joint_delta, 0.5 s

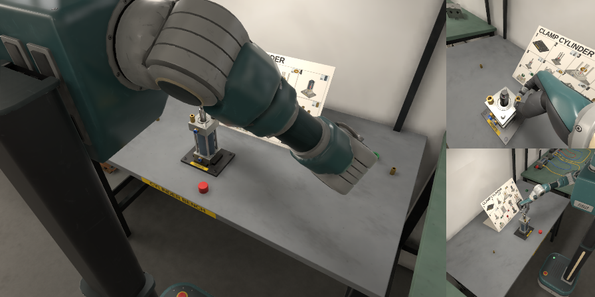R joints 33 32 -66 111 30 -52 57, 434 83 191, -17 40 -90, 93 37 -1, 1, tips 15 34 124, 16 55 125, 6 45 63, -10 43 56, -22 42 51. Torso joints 899. Base. Camera -219 -387 771, 61 42 -67, 52 -85 -6

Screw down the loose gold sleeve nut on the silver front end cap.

R467488521518429465567499t510532485i506469481m500500500r500499500l500500500 B500500500
